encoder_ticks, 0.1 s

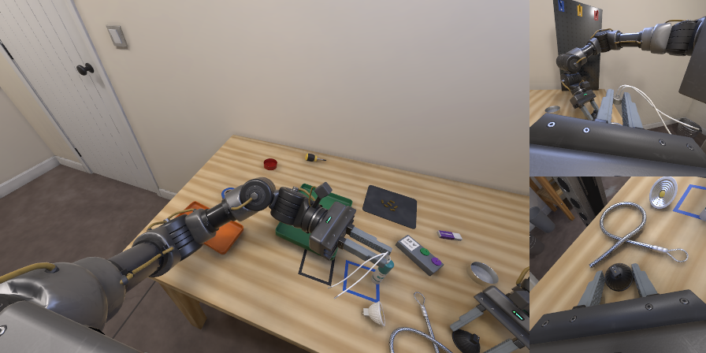R joints 92 57 -125 92 -62 45 -8, 371 -371 796, -46 54 -71, 76 65 0, 49. L joints 44 12 -48 102 -51 25 44, 385 -121 1006, -39 -91 9, -92 38 -11, 16. Torso joints 676. Base. Camera 130 25 1379, 71 22 -67, 30 -95 0
3090,2696,622,3095,1345,2555,1955,49,2552,2190,1499,3206,1463,2334,2549,16,676,0,0,2048

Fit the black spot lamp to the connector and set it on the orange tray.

3103,2702,630,3114,1337,2553,1970,39,2552,2190,1499,3207,1463,2334,2549,0,676,0,0,2048
